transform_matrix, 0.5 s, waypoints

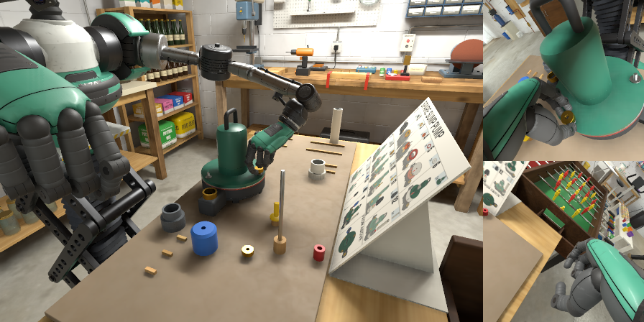R 536 -361 1124, 0 1 -100, 100 7 0, 14, tips 18 26 107, 17 68 108, 7 43 74, -10 41 66, -22 39 60. L 514 137 913, -17 3 -98, 59 80 -8, 19, tips 18 -26 125, 24 -60 126, 6 -60 125, -9 -40 63, -22 -39 57. Base. Camera 753 -484 1254, -38 82 -43, 91 41 -3
right matrix: -0.071 0.997 -0.003 0.536 0.997 0.071 0.007 -0.361 0.007 -0.002 -1.000 1.124; gripper: 0.014; thumb: 0.018 0.026 0.107; index: 0.017 0.068 0.108; middle: 0.007 0.043 0.074; ring: -0.010 0.041 0.066; little: -0.022 0.039 0.060
left matrix: -0.788 0.591 -0.174 0.514 0.596 0.802 0.025 0.137 0.154 -0.084 -0.984 0.913; gripper: 0.019; thumb: 0.018 -0.026 0.125; index: 0.024 -0.060 0.126; middle: 0.006 -0.060 0.125; ring: -0.009 -0.040 0.063; little: -0.022 -0.039 0.057
base: 0.000 0.000 0.000

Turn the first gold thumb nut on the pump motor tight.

right matrix: -0.071 0.997 -0.003 0.535 0.997 0.071 0.007 -0.360 0.007 -0.002 -1.000 1.124; index: 0.018 0.067 0.108; ring: -0.010 0.040 0.066
left matrix: -0.951 -0.281 -0.125 0.515 -0.267 0.957 -0.116 0.139 0.153 -0.077 -0.985 0.912; gripper: 0.017; thumb: 0.015 -0.027 0.124; index: 0.023 -0.061 0.126; middle: 0.007 -0.058 0.125; ring: -0.010 -0.040 0.066; little: -0.021 -0.039 0.060
